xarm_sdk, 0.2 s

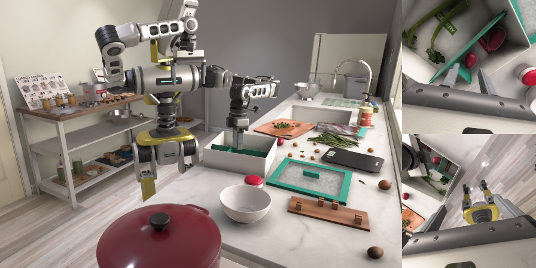R 277 38 344, 0 0 -100, 0 -100 0, 110. L 414 193 103, 0 0 -100, 98 -18 0, 44. Base. Camera 1329 -307 504, -88 33 -33, 35 94 0
right.set_servo_cartesian([276.5, 38.2, 343.8, -180.0, 0.1, 0.0])
right.set_gripper_position(850)
left.set_servo_cartesian([414.4, 192.7, 102.7, 179.9, -0.1, 79.7])
left.set_gripper_position(340)
base.move(0.0, 0.0, 0.0)

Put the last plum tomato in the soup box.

right.set_servo_cartesian([276.4, 38.6, 343.7, -180.0, 0.0, 0.0])
left.set_servo_cartesian([398.7, 227.5, 129.7, 179.9, -0.1, 85.2])
left.set_gripper_position(379)
